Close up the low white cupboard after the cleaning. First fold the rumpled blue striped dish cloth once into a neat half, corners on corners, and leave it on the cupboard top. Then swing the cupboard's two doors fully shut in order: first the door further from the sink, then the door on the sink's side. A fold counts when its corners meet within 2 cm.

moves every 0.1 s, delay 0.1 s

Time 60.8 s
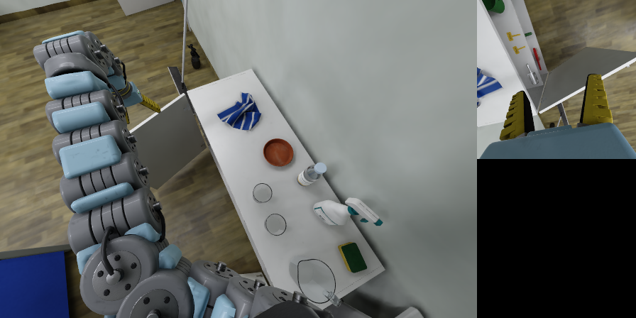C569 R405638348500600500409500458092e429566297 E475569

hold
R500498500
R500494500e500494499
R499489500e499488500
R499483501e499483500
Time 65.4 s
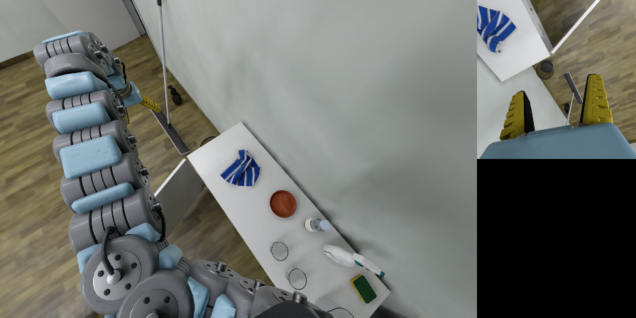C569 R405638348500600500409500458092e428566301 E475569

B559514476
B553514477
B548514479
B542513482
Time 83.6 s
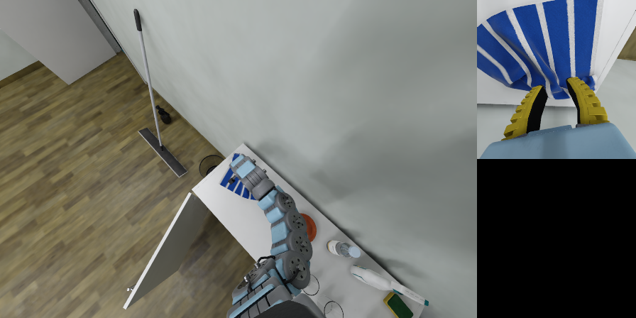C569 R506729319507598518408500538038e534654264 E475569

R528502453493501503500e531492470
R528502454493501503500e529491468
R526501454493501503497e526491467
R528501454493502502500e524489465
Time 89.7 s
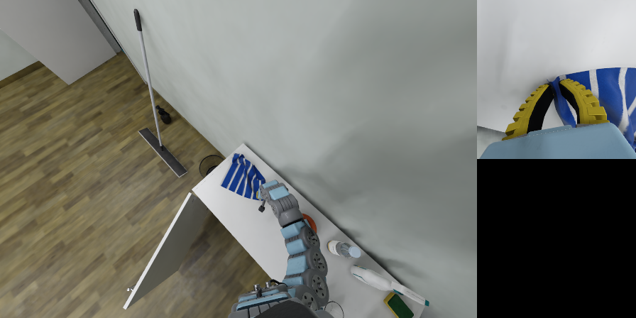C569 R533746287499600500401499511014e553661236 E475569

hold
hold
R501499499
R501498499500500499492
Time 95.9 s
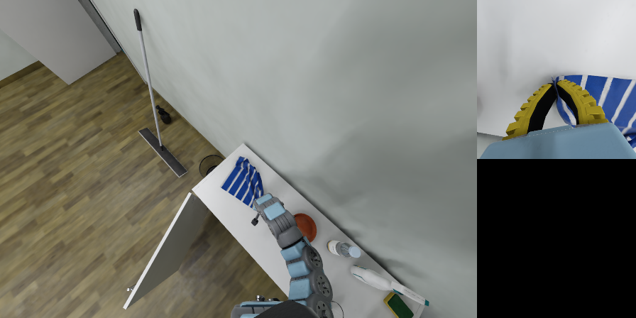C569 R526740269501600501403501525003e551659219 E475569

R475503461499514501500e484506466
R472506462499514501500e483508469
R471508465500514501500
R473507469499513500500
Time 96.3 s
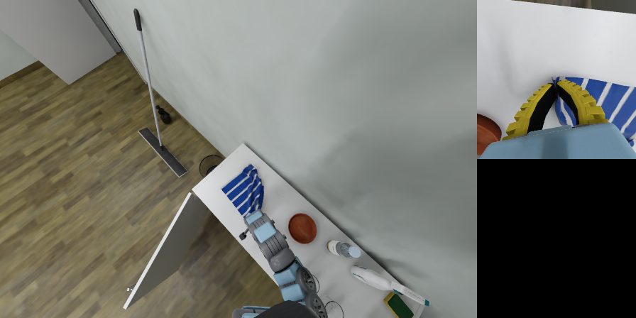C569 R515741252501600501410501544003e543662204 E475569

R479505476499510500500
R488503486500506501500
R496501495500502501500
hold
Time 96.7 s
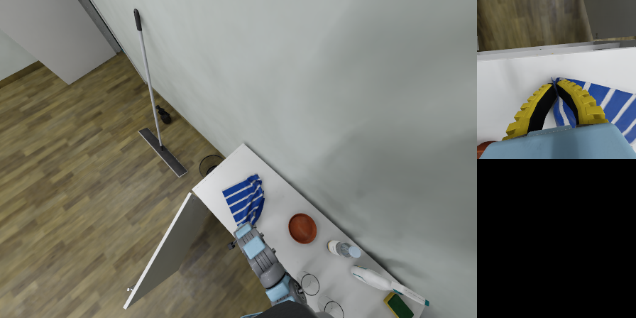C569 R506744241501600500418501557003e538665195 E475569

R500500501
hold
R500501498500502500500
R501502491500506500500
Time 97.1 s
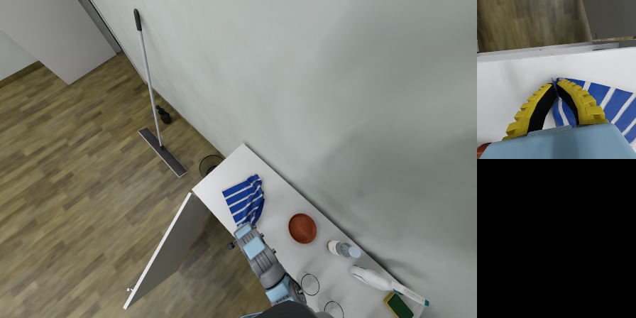C569 R506744241500600500418500558003e537666195 E475569

R502502485500510500505
R502503482500511500500
R502503485500509500523
R501501493500505500500
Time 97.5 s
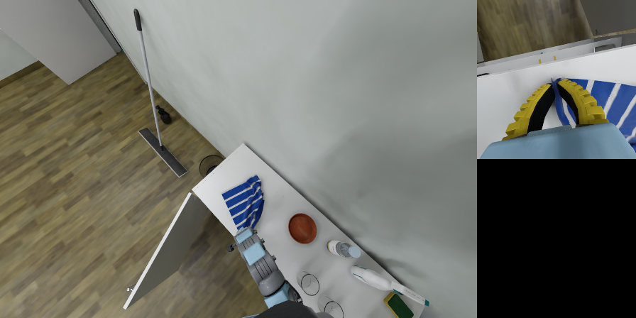C569 R506744236500600500425500566007e536665188 E475569

hold
R500500501
R500495502500500500508
R500485506e497493502
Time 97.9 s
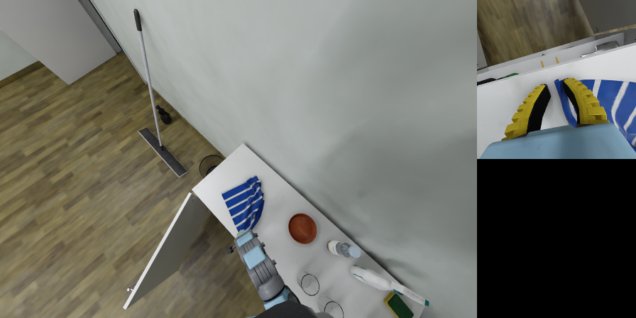C569 R507745234500600500429500571027e535665186 E475569

R502480516500501500500
R506481530499503500500
R508483543500505500500
R510485547500506499500
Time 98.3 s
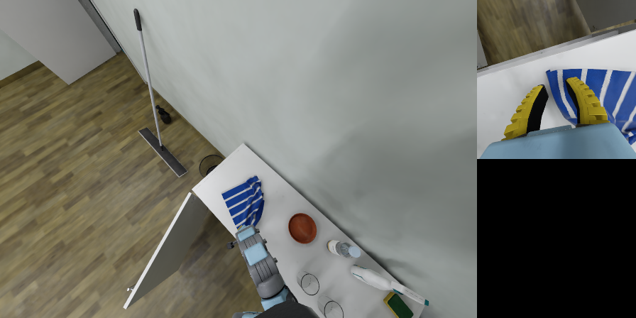C569 R508737241500600500431500572037e532664190 E475569

R510488549500506499500
R510491549500505500500e513502551
R510493549500505500500e525495556
R512495549500506499500e528491558
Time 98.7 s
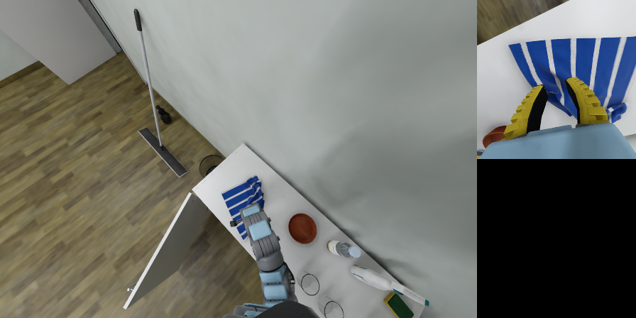C569 R512732262500600500437500578037e532666209 E475569

R510498548500506499500e525488557
R511500548500506500500e518489552
R510500550501507500497e507494546
R510501549501507500500e499499542
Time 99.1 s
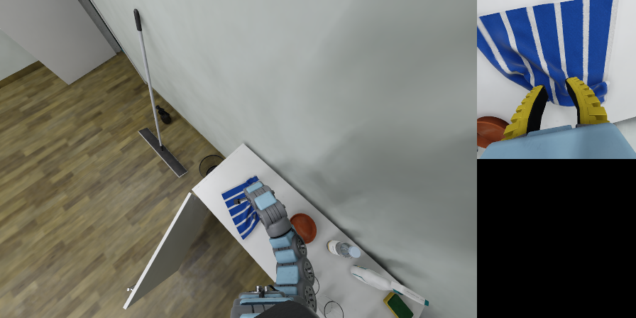C569 R517732284500600499444501583037e542662234 E475569

R510501548501506500500e496500539
R511501549502506499500e494499539
R511502545501505499500
R509501538501504499500
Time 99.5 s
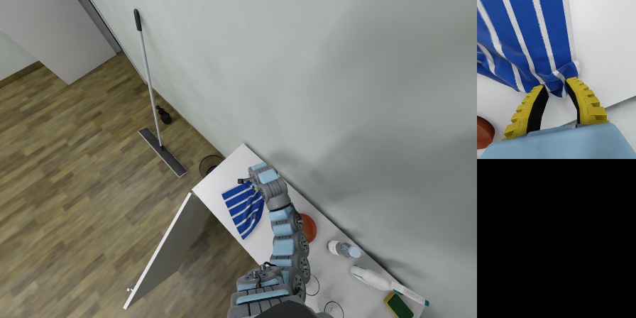C569 R520732303500600499452501588035e541662253 E475569

R507501526501503499500
R503501511501502499500
R501501501
hold
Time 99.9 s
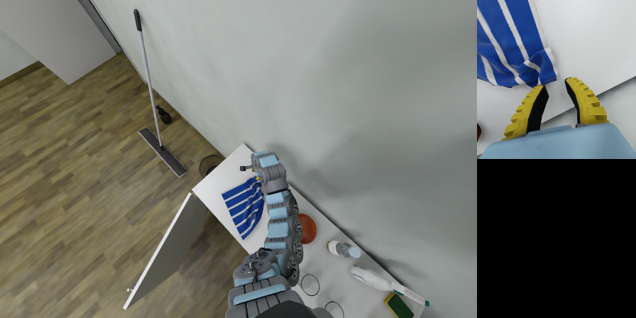C569 R523732318500600499458501591035e539660264 E475569

hold
hold
R501509496500496500500
R502518493500493500500
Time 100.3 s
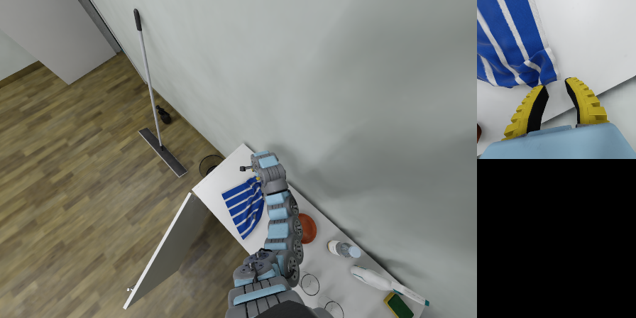C569 R524732318500600500458500591035e539661263 E475569

R502522493500494500500
R502521495501496500500
R500519497
R500517499
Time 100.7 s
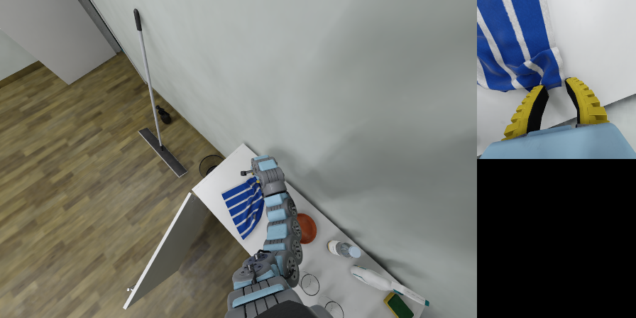C569 R524741315500600499450501587035e538664261 E475569

R500510500500500499500
hold
hold
hold
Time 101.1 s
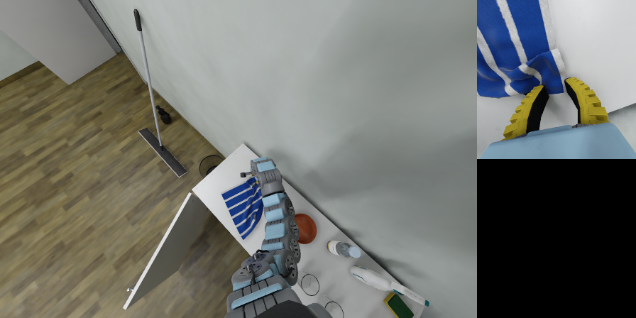C569 R524745315501600500450501587034e536666261 E475569

hold
R501503498
R501502498500500500490
hold
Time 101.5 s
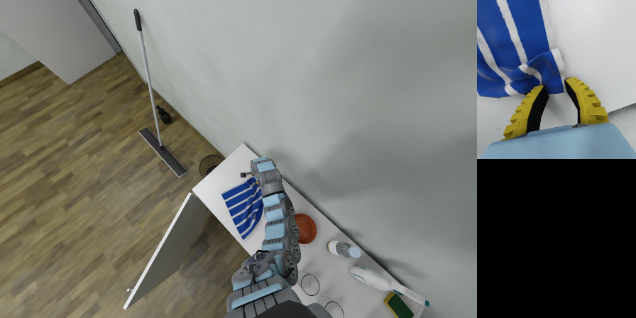C569 R524745315501600500450501587034e536666261 E475569

hold
hold
R501502499500500500492
hold
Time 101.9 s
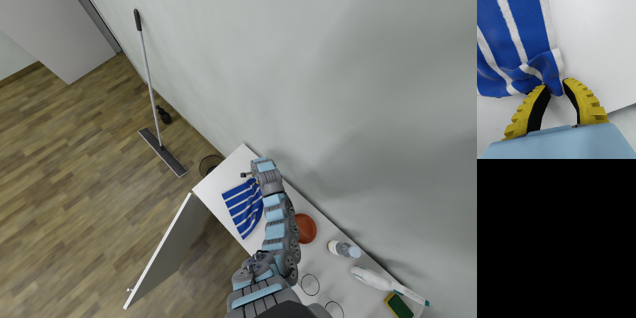C569 R524745315501600500450501586027e537666261 E475569

hold
R500502499
R500502499500501500490
hold
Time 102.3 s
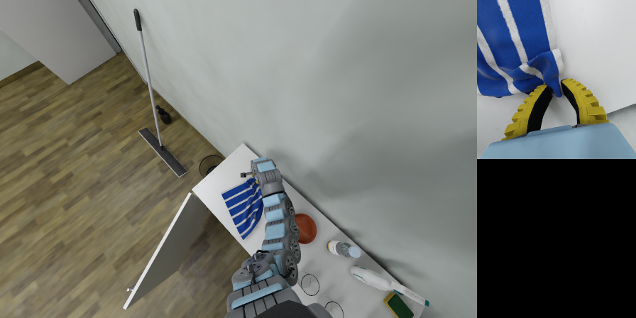C569 R524745315501600500450500586018e536666261 E475569

R501502499
hold
hold
R501502500500500500496
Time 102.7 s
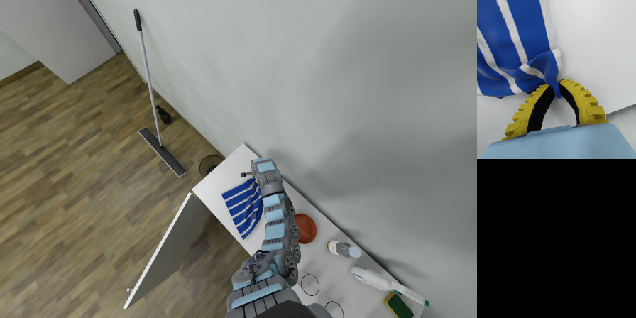C569 R524745315500600500450500587013e536666261 E475569

R501502500500500500509
hold
hold
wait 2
R500499499
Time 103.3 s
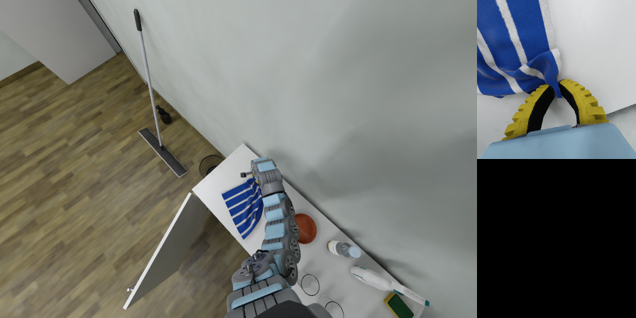C569 R524745315500600500450500587013e536666261 E475569

R501497499500500500493
R501498499500500500493
R501500499500500499495
hold
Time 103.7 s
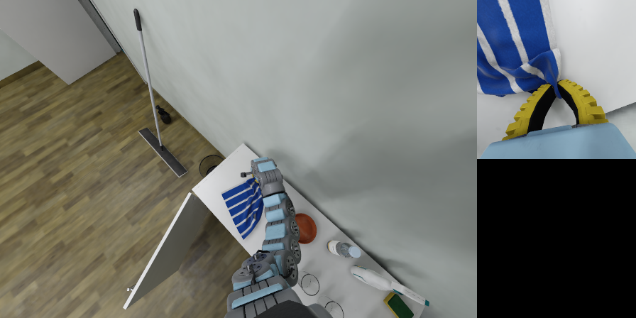C569 R524745315500600500450500587006e537665261 E475569

R500500500500500500500
hold
hold
hold
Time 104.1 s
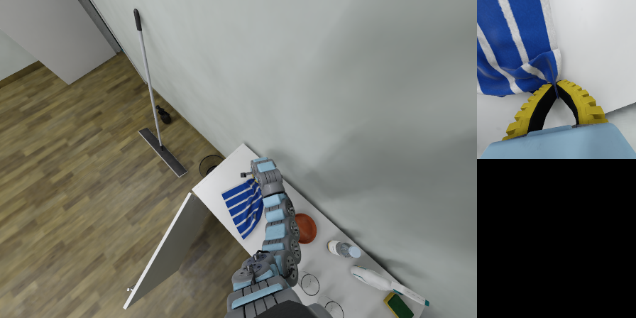C569 R524745315501600500450501587002e537666261 E475569

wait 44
R498488501500499500500
R497475503500498500500
R495469506500497500500
R492466508500497501500
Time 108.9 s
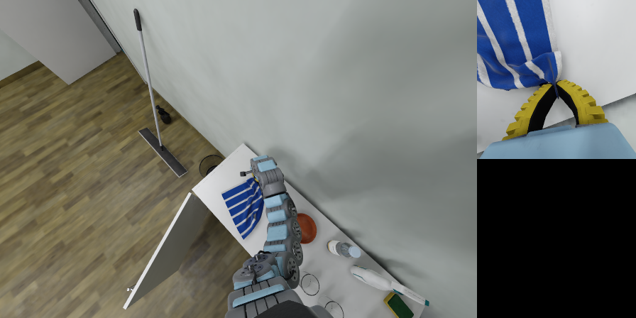C569 R524737316501600500448500586002e538663261 E475569

R490466509500496501500
R489467511500495500500
R486470514499495500500e500479521
R482474519499494501500e499474528
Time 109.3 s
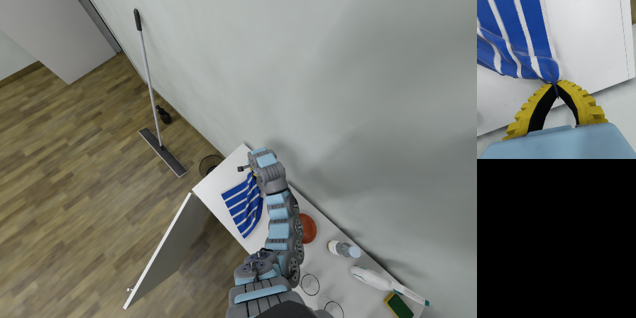C569 R519723319501600501443500582002e538658264 E475569

R479481525499492500500e490478530
R478489526499490500500e482487529
R480496524500491500500e479494524
R484499520500493500500
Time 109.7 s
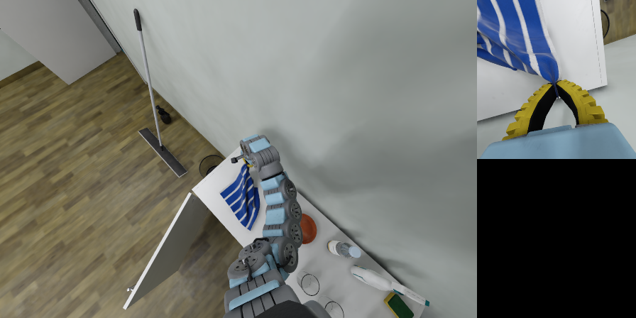C569 R511716328500600500434500575002e534649276 E475569

R491500512500496500500
R497499504
hold
R500500499501500500500
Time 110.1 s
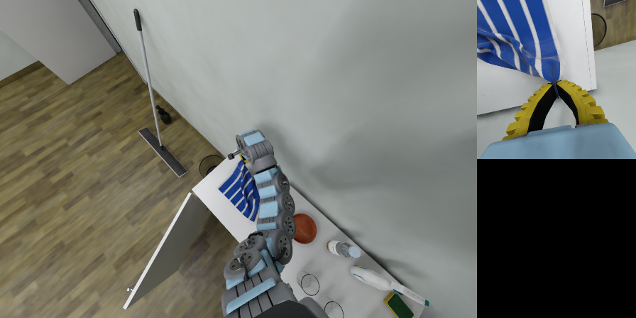C569 R507716334500600499429501571002e529648282 E475569

R500500500
hold
hold
hold
hold
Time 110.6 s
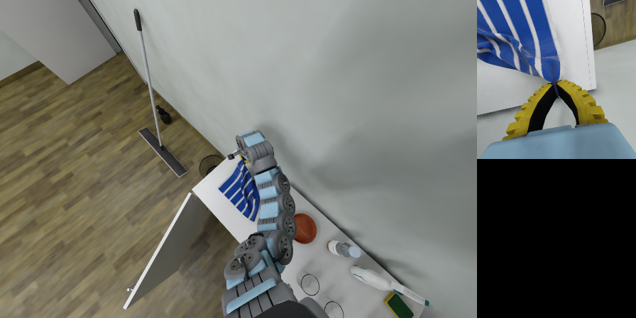C569 R507716334500600500429500571002e529648281 E475569

hold
R498509509503498499500
R497519519506496498500
R495523523508495497500
R495524525510494497500
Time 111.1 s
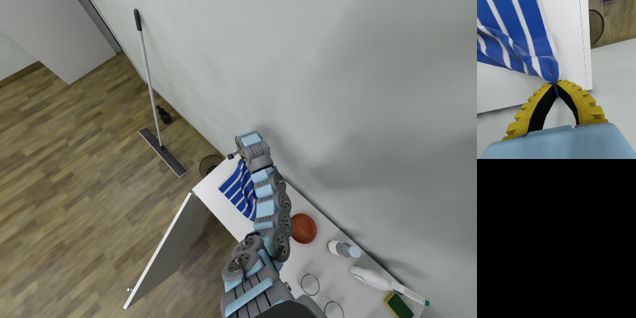C569 R506720338501600504427498569002e526650282 E475569

R496525524509495497500
R496524522509495497500
R496523520508495497500
R497522517507496497500
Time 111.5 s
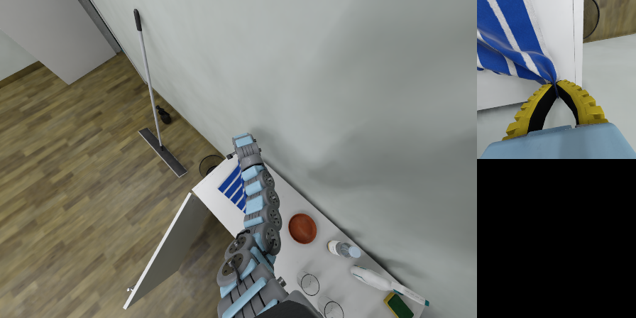C569 R504733349505598517421493561002e517655285 E475569

R497521516506497498500
R498522512505497498513
R498514508504497498500
R499506504503498498533
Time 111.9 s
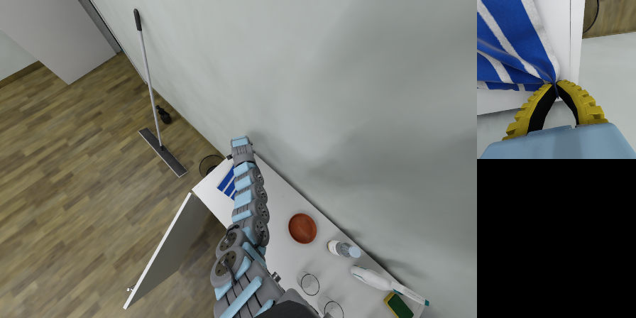C569 R503742356506597523418491557007e508658288 E475569

hold
hold
hold
R500497499
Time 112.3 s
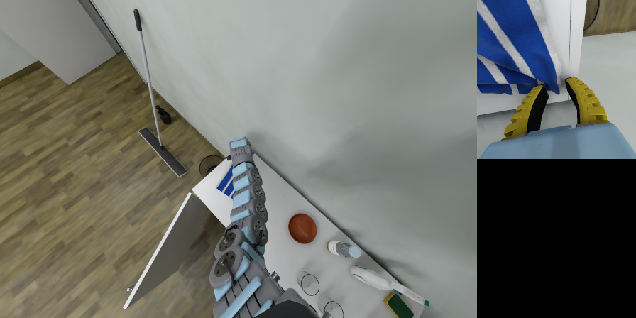C569 R503743356507597525418492556036e507658288 E475569

R498481492498501501500
R497468483495501502500
R495473474495500502500e527479490
R494487466495500502500
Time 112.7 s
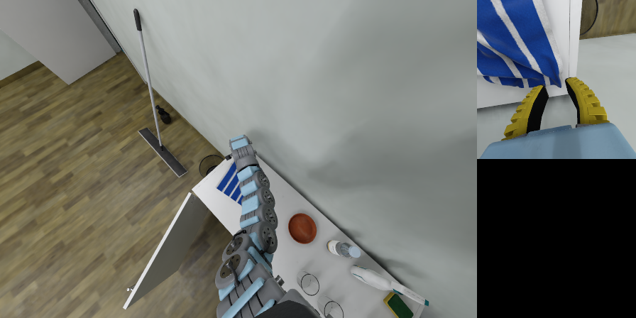C569 R502734351506597522418492557036e513657284 E475569

R493492458494500501500
R494499452494500502503
R492503450494500502500
R494503450494500502500
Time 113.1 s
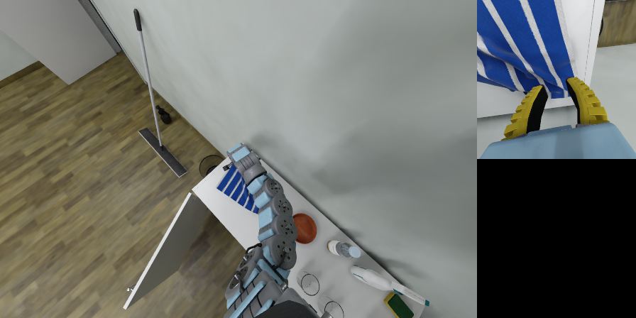C569 R499732331505599515418495557040e525653276 E475569

R493502451494500503500
R494503450493500502500
R494504450493500502500e513501479
R493503451494500502500
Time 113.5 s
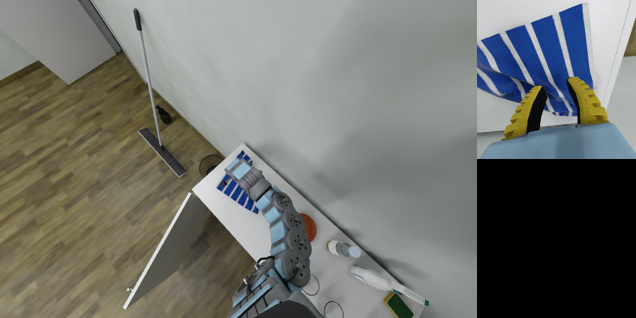C569 R496733309503600508418498557040e532655264 E475569

R495502454494500502500
R495502461495501502500
R497501475496501501500
R500501489
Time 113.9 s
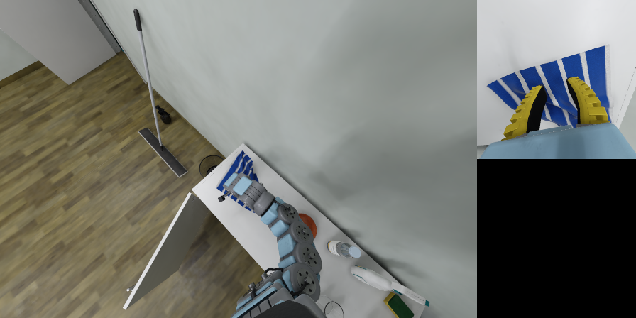C569 R494733292501600503418499557040e536656254 E475569

hold
R499500501
hold
R501505502
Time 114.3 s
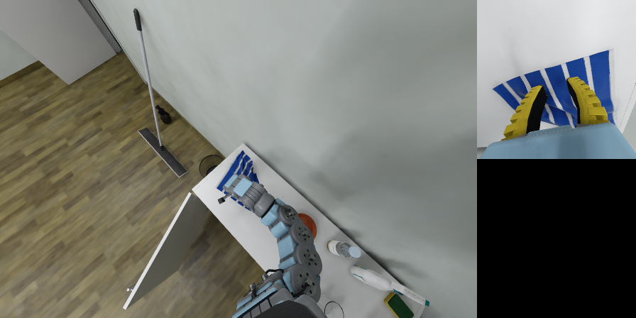C569 R494734289501600500418500558040e537656253 E475569

R503512505
R504517505
R504519504
R502518503e498506502
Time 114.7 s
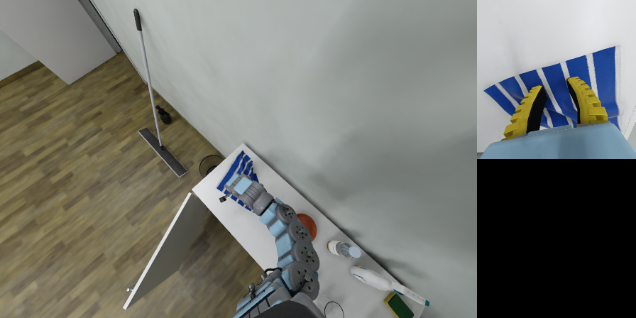C569 R495740291501600500418501558040e536658254 E475569

R501516502
R500510501
hold
hold
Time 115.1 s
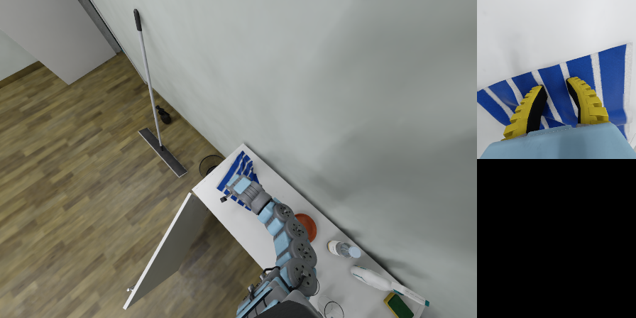C569 R496745292501600500418501558040e534661255 E475569

R501503499500500500496
R495502494500500500509
R486502485
R477502476
